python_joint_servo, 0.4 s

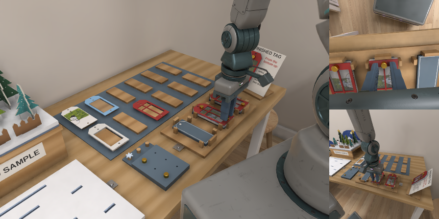R joints 16 33 2 136 -5 11 -29, 390 -82 44, 0 0 -100, -35 94 0, 21. Torso joints 561. Base. Camera -57 378 496, 71 -40 -58, -49 -87 1
arm.servo_j([0.276, 0.578, 0.034, 2.378, -0.089, 0.190, -0.513])
arm.gripper.move(0.021)
torso.move(0.561)
base.move(0.000, 0.000, 0.000)

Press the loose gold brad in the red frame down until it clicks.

arm.servo_j([0.281, 0.563, 0.036, 2.382, -0.090, 0.206, -0.515])
